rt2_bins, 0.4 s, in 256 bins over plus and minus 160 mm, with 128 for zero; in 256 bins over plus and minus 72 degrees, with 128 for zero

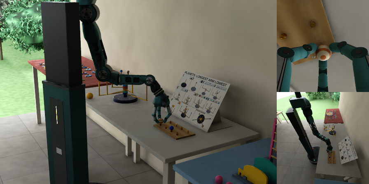R 296 -346 45, 0 0 -100, -33 94 0, 29, tips 0 -22 153, 20 12 152, -20 11 153. Base. Camera -1252 -1479 769, 73 62 -28, 65 -76 0

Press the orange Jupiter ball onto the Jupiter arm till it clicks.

0 128 128 128 128 128 128 237 128 144 120 109 117 116 148 117 115 128 128 128
